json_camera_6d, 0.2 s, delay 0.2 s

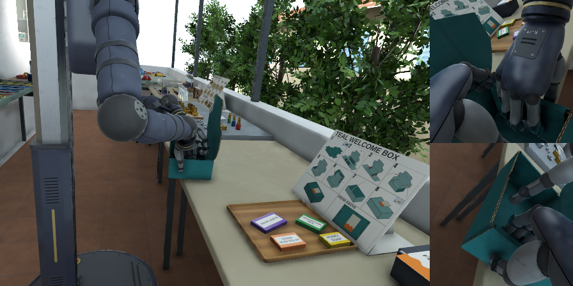R -120 93 1032, -3 92 38, -11 -38 92, 16, tips 18 39 122, 21 71 125, 4 71 125, -13 71 122, -27 68 109. L -95 32 1063, 0 100 -5, -87 3 49, 96, tips 15 13 123, 21 -106 124, 4 -106 125, -13 -107 121, -28 -104 102. Base. Camera 1234, 11 -95 -28
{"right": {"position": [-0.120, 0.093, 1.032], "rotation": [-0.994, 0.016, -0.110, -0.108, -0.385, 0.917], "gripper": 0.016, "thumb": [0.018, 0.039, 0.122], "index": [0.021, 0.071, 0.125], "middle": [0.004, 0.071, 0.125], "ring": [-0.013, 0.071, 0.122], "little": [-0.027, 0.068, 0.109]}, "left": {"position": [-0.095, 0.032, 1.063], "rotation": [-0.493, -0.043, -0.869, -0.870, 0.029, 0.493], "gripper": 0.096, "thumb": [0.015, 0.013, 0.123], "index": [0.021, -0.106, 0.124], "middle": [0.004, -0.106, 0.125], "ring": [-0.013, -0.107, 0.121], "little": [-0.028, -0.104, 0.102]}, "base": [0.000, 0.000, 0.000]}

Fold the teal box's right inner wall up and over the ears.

{"right": {"position": [-0.123, 0.096, 1.034], "rotation": [-0.991, -0.029, -0.128, -0.111, -0.331, 0.937], "gripper": 0.003, "thumb": [0.017, 0.046, 0.119], "index": [0.021, 0.065, 0.124], "middle": [0.004, 0.069, 0.125], "ring": [-0.013, 0.070, 0.121], "little": [-0.027, 0.067, 0.109]}, "left": {"position": [-0.094, 0.032, 1.063], "rotation": [-0.494, -0.043, -0.868, -0.870, 0.030, 0.493], "gripper": 0.096, "thumb": [0.015, 0.013, 0.123], "index": [0.021, -0.105, 0.124], "middle": [0.004, -0.106, 0.125], "ring": [-0.013, -0.106, 0.121], "little": [-0.028, -0.105, 0.102]}, "base": [0.000, 0.000, 0.000]}
